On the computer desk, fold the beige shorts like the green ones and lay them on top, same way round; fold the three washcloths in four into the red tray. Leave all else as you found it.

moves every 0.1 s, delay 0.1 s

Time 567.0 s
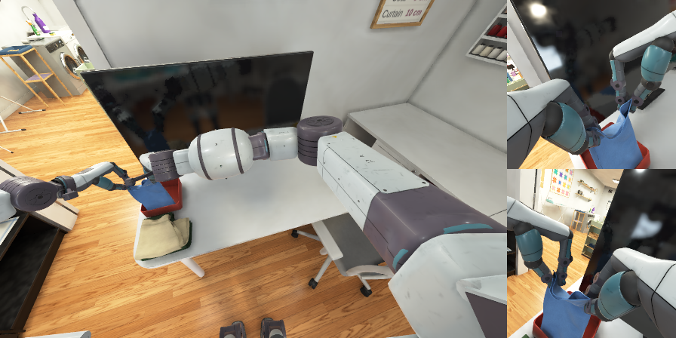C549 R398636352465593505447476581000t521550654i531564655m507557652e546576337 L375639346529593523495526403000t522454654i532437655m509441654e329548208 E495548

hold
hold
hold
hold
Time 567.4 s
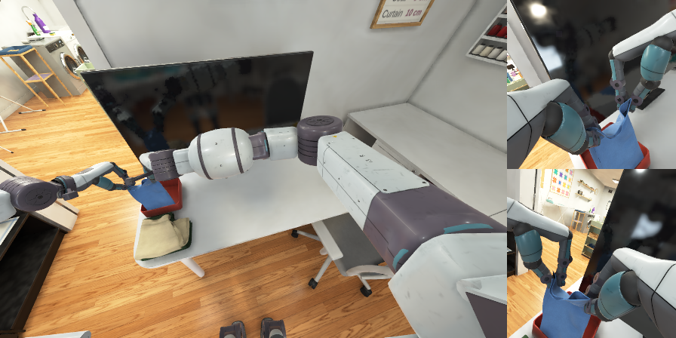C549 R398636352465593505447476581000t521550654i531564655m507557652e546576337 L375639346529593523495526403000t522454654i532437655m509441654e329548208 E495548

hold
hold
hold
hold
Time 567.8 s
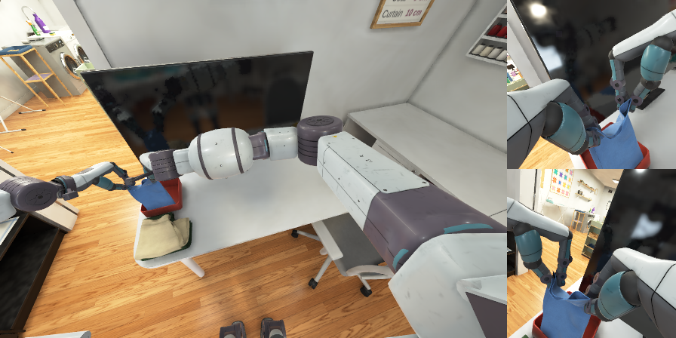C549 R398636352465593505447476581000t521550654i531564655m507557652e546576337 L375639346529593523495526403000t522454654i532437655m509441654e329548208 E495548

hold
hold
hold
hold
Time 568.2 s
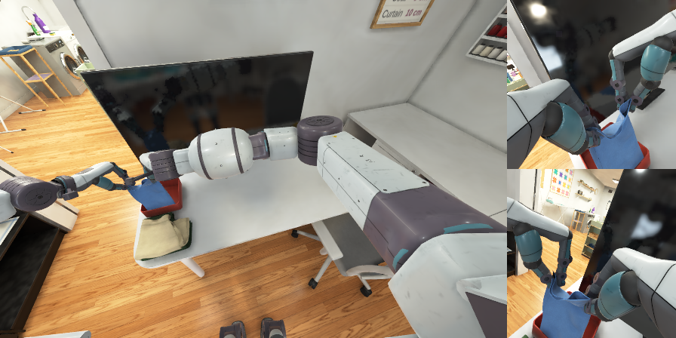C549 R398636352465593505447476581000t521550654i531564655m507557652e546576337 L375639346529593523495526403000t522454654i532437655m509441654e329548208 E495548

hold
hold
R500503502 L500504502501500500500
R499507504501500500500 L499507504
R498511507 L498511507501500500500
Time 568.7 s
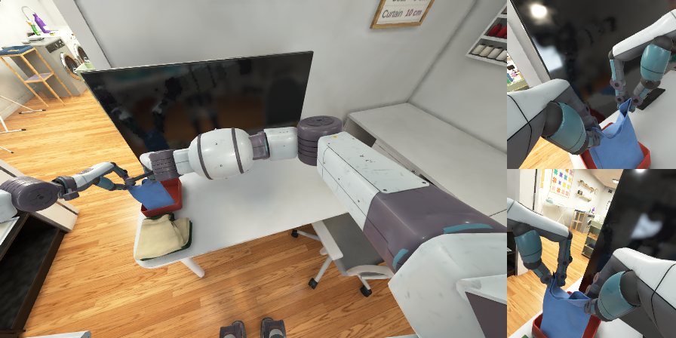C549 R398637353465593505447475581000t521550654i531564655m507557652e546577337 L375640347529593524495527404000t522454654i532437655m509441654e329548210 E495548

R497512510502500501500 L497511510501500501500
R497510513502500501500 L496511513502500501500
R496509515503500501500e499504498 L495509516503500501500e500503516
R496508517503500501500e496503499 L495508516503500501500e501505515
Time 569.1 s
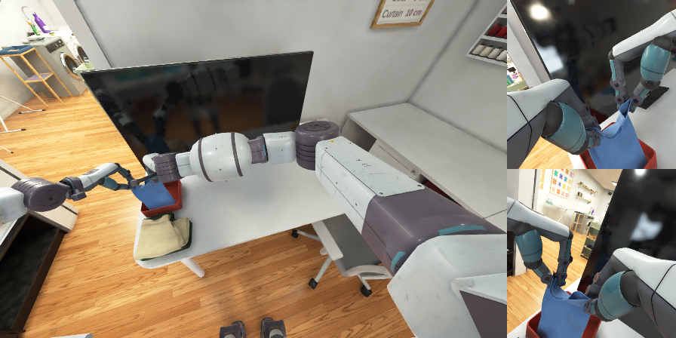C549 R397641357464593508447472580000t521550654i531564655m507557652e545580336 L373644352528592527495529405000t522454654i532437655m509441654e329548216 E495548

R496509516503500501500e496505498 L495509515503500501500e501506514
R497507513503500501500e497506497 L495506513504500501500e501506510
R497506509503500501500e497506497 L496505510e501507506
R498507506503500501500e498507497 L497506507502499501500e501509504
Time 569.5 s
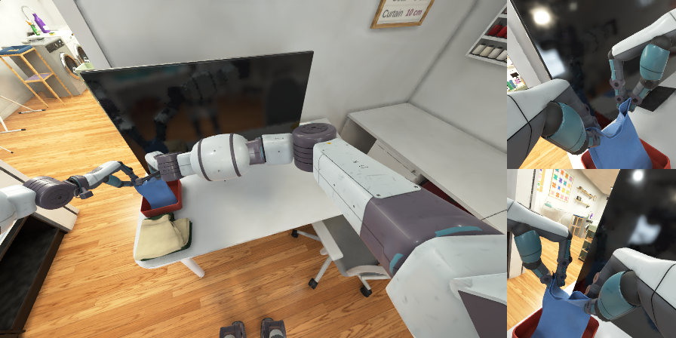C549 R395644363463592511447469579000t521550654i531564655m507557652e544582335 L372647357527591530494533406000t522454654i532437655m509441654e330550221 E495548

R498506506 L497505507503499501500e502511503
R499506507502500501500 L497506507e502512502
R498506506502500501500 L498506506503500501500e502513502
R498507506503500501500 L498507506e502513500
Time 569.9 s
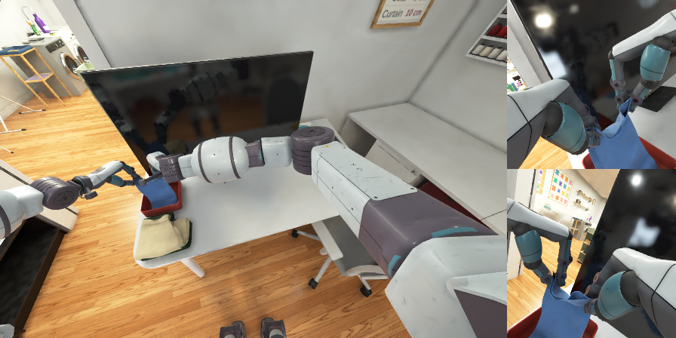C549 R394647366462591514447466578000t521550654i531564655m507557652e543584334 L371650360527591533494536407000t522454654i532437655m509441654e330555222 E495548

R498506506 L497506506503499501500e501513500
R498508506502501501500 L497507507503499501500e502515500
R498509507503501501500 L497508507503500501500e503518500
R499513507503500501500 L497512507503500501500e503520501
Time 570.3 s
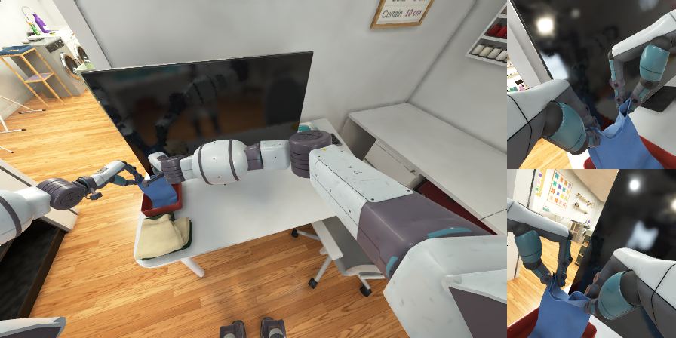C549 R393649369461590517448463577000t521550654i531564655m507557652e542586334 L370652364526590536494539408000t522454654i532437655m509441654e331559223 E495548

R498514508503500501500 L497514509503500501500e504522501
R497512511504500501500 L497513511504500501500e505524501
R498516510504500501500 L496516510504500501500e506527501
R498518509504500501500 L496518510504500501500
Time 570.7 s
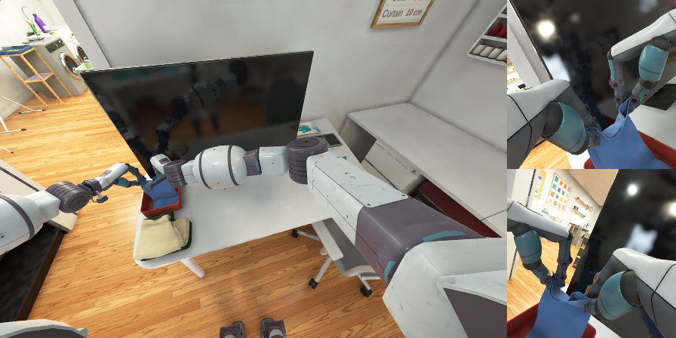C549 R393656372460589522448458575000t521550654i531564655m507557652e540592331 L369658366524588540493543410000t522454654i532437655m509441654e332570223 E495548

R497517509505500502500 L495516511505500501500
R497517509505500502500 L497518510505500501500
R498518509504500501500 L497517510504499502500
R497515510504500501500e493511492 L497516510504499502500
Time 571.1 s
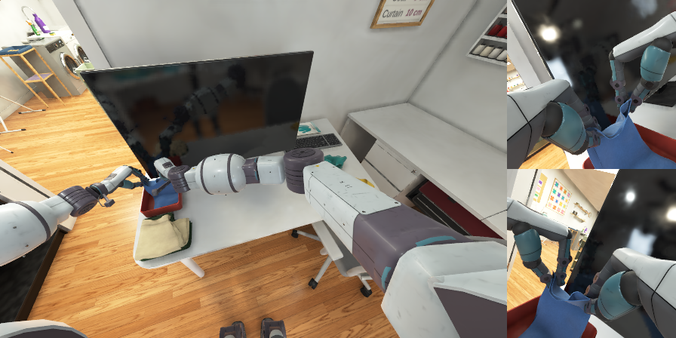C549 R392663376458587527449453572000t521550654i531564655m507557652e539599327 L368665371523586545493548413000t522454654i532437655m509441654e335580224 E495548

R497516510504500501500e492512491 L498516510504500501500
R498517510504501502500e493514490 L497517510504500501500
R498518508504501502500e494516490 L497517510504500502500
R498515508504500501500e494515490 L498516509504500502500
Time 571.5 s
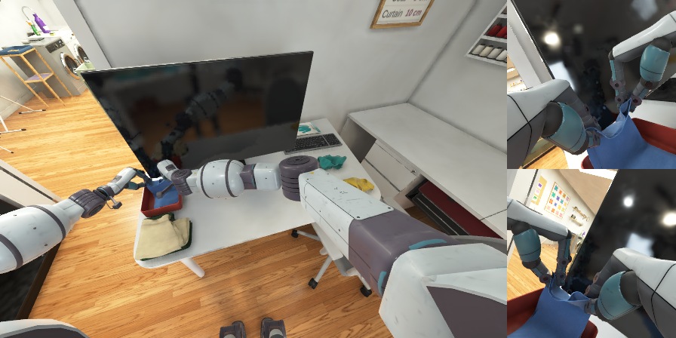C549 R390670381457584532450448570000t521550654i531564655m507557652e536604324 L367672375521584550492553415000t522454654i532437655m509441654e339589226 E495548

R498512507503500501500e494512491 L498512507504500501500
R499509506503500501500e495510493 L498510505
R499506503e497506496 L499506503
Re499504498
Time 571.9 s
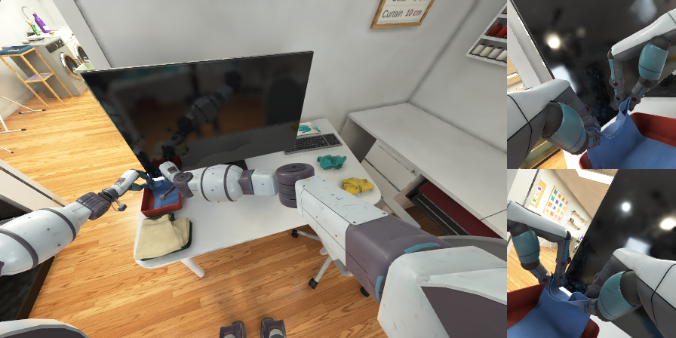C549 R390674383456583535450445567000t521550654i531564655m507557652e534608321 L366676378521582553491555417000t522454654i532437655m509441654e341594228 E495548

hold
hold
hold
L501500500501500500500
hold
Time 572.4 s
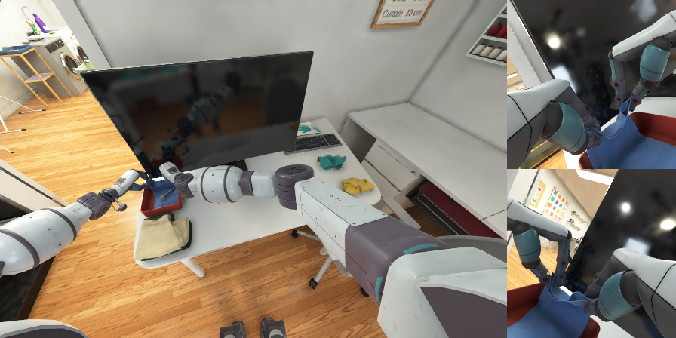C549 R390674383456583535450445567000t521550654i531564655m507557652e533608321 L366676378521582553491555417000t522454654i532437655m509441654e341594228 E495548

hold
hold
hold
hold
R500501499499500500500 L500500499499500500500
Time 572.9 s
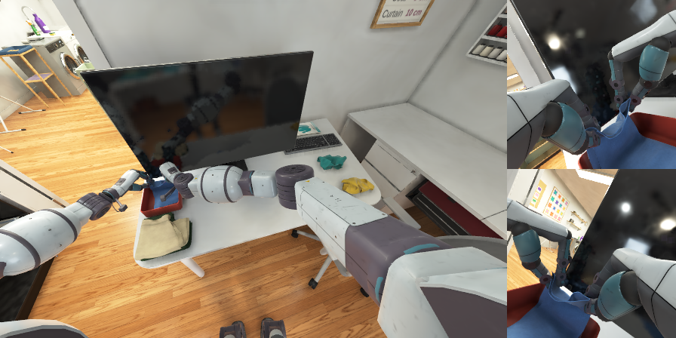C549 R390674383456583535450445567000t521550654i531564655m507557652e533608321 L366676378521582554491556418000t522454654i532437655m509441654e341595227 E495548

R501502498497500499500 L500500497497500499500
R501503497496500499500 L501500496496500499500
R501504496495500499500 L501500495495500499500
R501506494494500498500 L502502493494500499500
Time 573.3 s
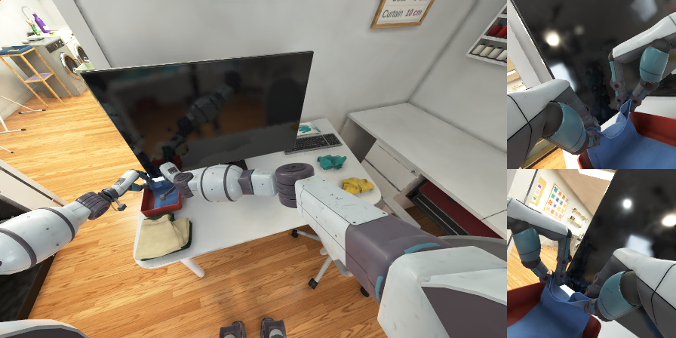C549 R390675382457585531450449570000t521550654i531564655m507557652e533607322 L367676376522584549492552415000t522454654i532437655m509441654e340591228 E495548

R502505494494500498500 L502501492494500498500
R502504494494500498500 L503503491494500498500
R503506492494500498500 L502504490494500498500
R503506491494500498500 L503506490493500498500
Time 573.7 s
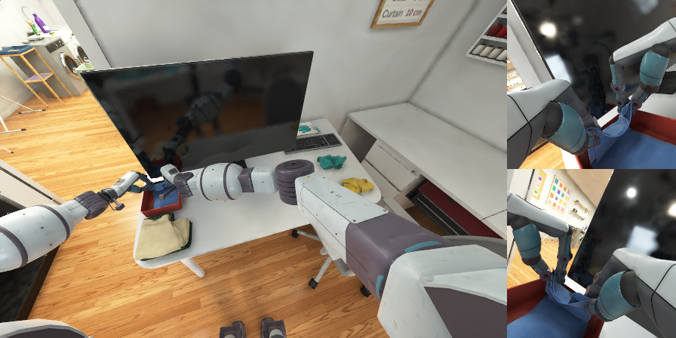C549 R391677379459588524448457574000t521550654i531564655m507557652e534604324 L368678372524587542493545411000t522454654i532437655m509441654e338585230 E495548

R503507490493500498500 L502506490493500498500
R503507489493500498500 L503508490494500499500
R503507489494500498500 L503508489494500499500
R503509489494500498500e500494503 L503510488493500498500
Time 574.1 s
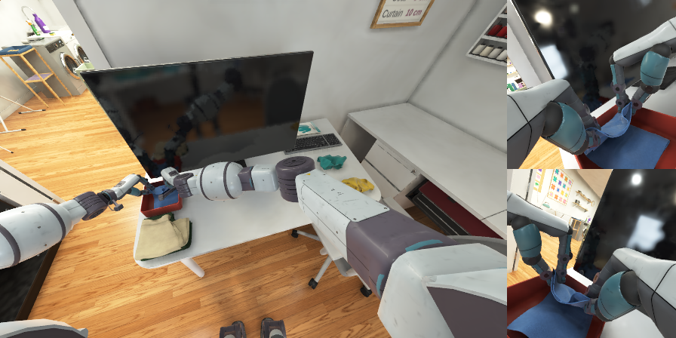C549 R392680374461591515448465577000t521550654i531564655m507557652e534603325 L369681367526590534494537407000t522454654i532437655m509441654e336580232 E495548

R503510490494500498500e499494503 L502510489493500498500
R503511490494500498500e499495502 L502511490494500498500
R503512490494500499500e499498501 L503512490495500499500
R502510492495500499500e499499500 L503510492495500499500
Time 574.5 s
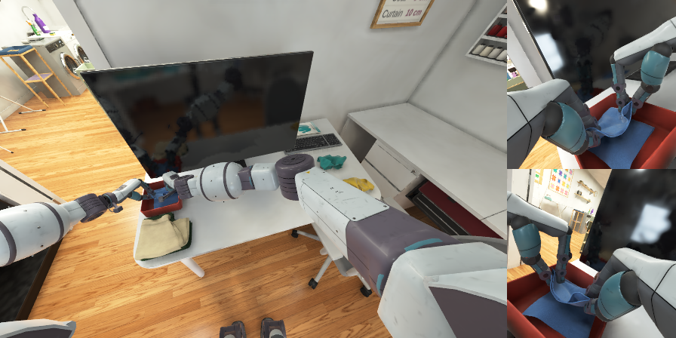C549 R393685369463593508447472580000t521550654i531564655m507557652e534601325 L370685363528592527495530405000t522454654i532437655m509441654e335575235 E495548

R502507494497500499500e499499500 L502508494496500499500
R501505496498500499500e499499500 L501504497
hold
hold
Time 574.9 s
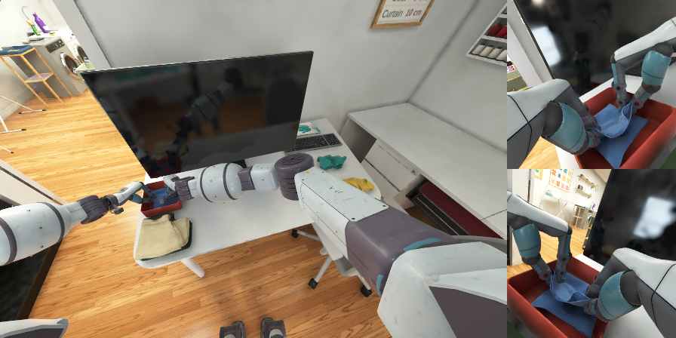C549 R394687368464593505447475581000t521550654i531564655m507557652e533601325 L370688361529593524495526404000t522454654i532437655m509441654e335574237 E495548

hold
hold
hold
L501500500
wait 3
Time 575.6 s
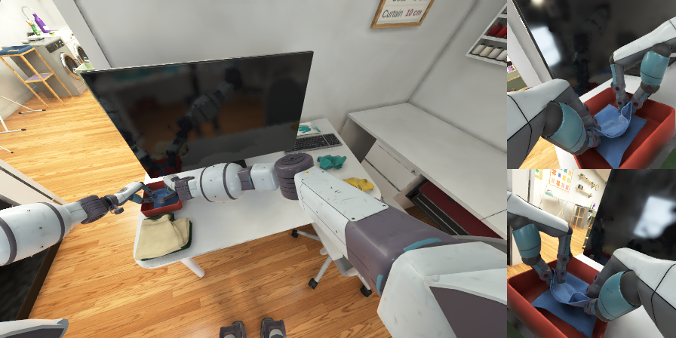C549 R394687368464593505447475581000t521550654i531564655m507557652e533601325 L371687361529593524495526404000t522454654i532437655m509441654e335574237 E495548

R500501499 L501501499
R501502498t505536483 L501502498
R501501497t504527488i498481491m499499498 Lt503471488i497517492m498505496
R501499498t502514495i499491496m499502500 L500500497t501484495i498506497m497499498
R500498498t501499499i499505500m499510502 L500498498t500498499i499493500m498491500
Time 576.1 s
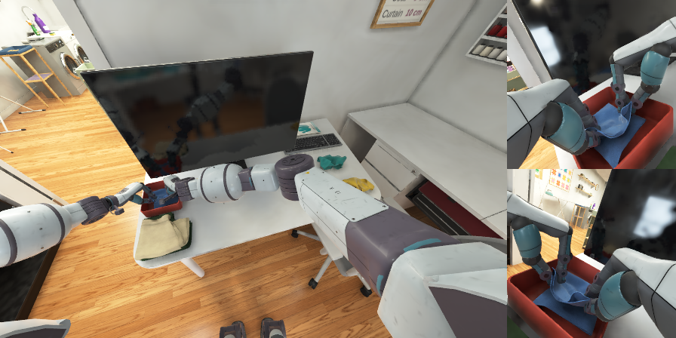C549 R394687367464593505447475581000t521551653i531566656m506559652e534602325 L371688361529593524495526404000t521452654i530435656m507440653e335574236 E495548

R500498499t501500500i499500499m500507503 L500498498t500497500i500499499m498493501
R500497498t501496500i499502498m500508502 L501496499t500502500i499497499m499491502
R501495498i499500498 L501495498i499500498m499495501
R501493496t502493500i499505498m500507500 L501493496t501506499i500496498m500495500
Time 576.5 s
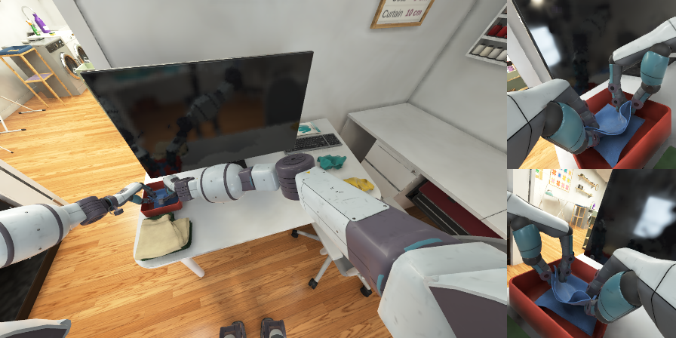C549 R394686366464593505447475581000t521548653i530568654m506567654e535601326 L371687360529593524495526404001t521452653i530431654m505430655e335574235 E495548

R502491495t501491500i499508499m500508500 L501491494t501508500i500493500m500494500
R502489492t500490500i500510501m500510500 L502489492t500510500i500490501m500491500
R502488490t499490500i501510501m500510500 L503488490t500511500i500489501m500490500
R503487489t500492500i501508501m500508500 L504488489m500492500
